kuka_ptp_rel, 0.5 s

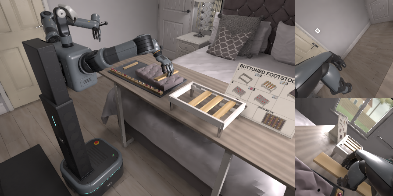R joints 109 85 -118 119 76 -99 145, 518 -403 152, 2 -10 -99, -8 -99 10, 34, tips 17 23 123, 26 73 125, 6 73 124, -15 73 121. L joints 123 91 -123 115 74 -83 106, 569 408 234, 1 1 -100, -47 -89 -1, 52, tips 17 -13 124, 27 -81 125, 6 -81 124, -16 -81 121. Torso joints 623. Base. Camera -493 -1081 767, 63 54 -56, 64 -77 -2

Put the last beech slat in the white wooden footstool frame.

R: PTP_REL {A1 -2.58, A2 14.30, A3 -1.48, A4 -2.16, A5 -11.04, A6 2.79, A7 -13.49}
R: GRIP(19.0)
L: GRIP(52.0)
